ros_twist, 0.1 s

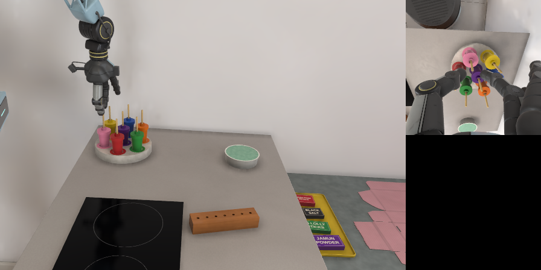R 470 263 193, 3 9 -100, 27 96 9, 28, tips 0 -27 176, 30 114 166, 0 24 178, -30 115 165. Camera 452 -1009 687, 27 86 -43, 96 -27 7

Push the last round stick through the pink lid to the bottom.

twist: {linear: {x: -0.045, y: 0.026, z: 0.174}, angular: {x: 0.00, y: 0.00, z: 0.00}}
gripper: {position: 0.035}
thumb: {thumb_x: 0.000, thumb_y: 0.000, thumb_z: 0.000}
index: {index_x: 0.000, index_y: 0.031, index_z: -0.019}
middle: {middle_x: 0.000, middle_y: 0.000, middle_z: 0.000}
ring: {ring_x: 0.000, ring_y: 0.028, ring_z: -0.016}
